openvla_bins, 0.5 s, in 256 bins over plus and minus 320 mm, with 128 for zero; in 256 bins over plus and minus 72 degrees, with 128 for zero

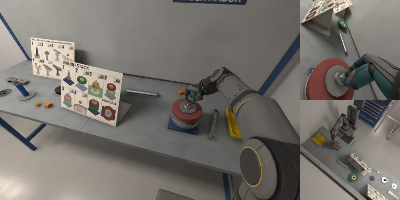R 190 5 641, 0 73 68, -44 -61 66, 7, tips 13 25 104, 13 51 105, 6 37 58. Base. Head 16 43. Camera 625, 0 -73 -68

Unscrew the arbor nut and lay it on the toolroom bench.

128 127 127 128 128 128 0 128 128 128 128 128 128 128 128 127 128 128 128 128 128
